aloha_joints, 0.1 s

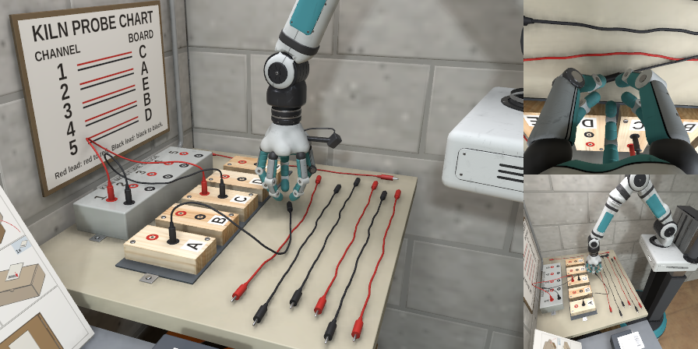R joints -3 37 118 -1 25 -47, 510 23 42, 0 -1 -100, 63 78 -1, 33, tips 0 -25 146, 23 -8 147, 14 20 146, -14 20 146, -23 -8 146. Torso joints 767. Base. Camera 34 858 468, 50 -78 -38, -84 -54 0
[-0.051, 0.642, 2.058, -0.009, 0.445, -0.829, 0.21, 0.000, -0.025, 0.146, 0.023, -0.008, 0.147, 0.014, 0.020, 0.146, -0.014, 0.020, 0.146, -0.023, -0.008, 0.146, 0.767, 0.000, 0.000, 0.000]

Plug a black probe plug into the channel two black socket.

[-0.055, 0.667, 2.080, -0.005, 0.395, -0.835, 0.22, 0.000, -0.024, 0.146, 0.024, -0.007, 0.147, 0.015, 0.020, 0.146, -0.014, 0.021, 0.146, -0.024, -0.008, 0.146, 0.767, 0.000, 0.000, 0.001]
